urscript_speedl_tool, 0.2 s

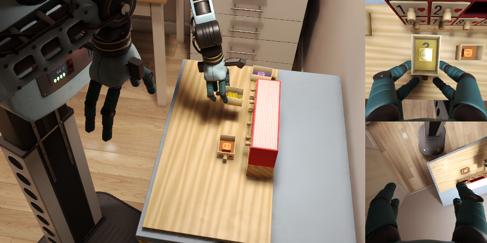R -111 561 542, 0 100 0, 53 0 85, 112, tips 19 -66 131, 19 66 131, -19 66 131, -19 -66 131. L 112 952 975, 21 98 -3, -17 0 -99, 45, tips 18 29 131, 19 -32 131, -19 -21 130, -19 22 130. Base. Camera 1873, 0 74 67, 100 1 0

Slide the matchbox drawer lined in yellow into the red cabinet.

speedl(in_tool([0.000, 0.000, 0.000, 0.00, 0.00, 0.00]), a=5) # right
rq_move(0) # right
set_thumb([0.000, 0.000, 0.000]) # right
set_index([0.000, 0.000, 0.000]) # right
set_middle([0.000, 0.000, 0.000]) # right
set_ring([0.000, 0.000, 0.000]) # right
speedl(in_tool([0.016, 0.090, -0.014, 0.00, 0.00, 0.00]), a=5) # left
rq_move(186) # left
set_thumb([0.000, 0.007, 0.001]) # left
set_index([0.000, -0.019, 0.004]) # left
set_middle([0.000, -0.020, 0.006]) # left
set_ring([0.000, 0.017, 0.005]) # left
set_base([0.000, 0.000, 0.00])
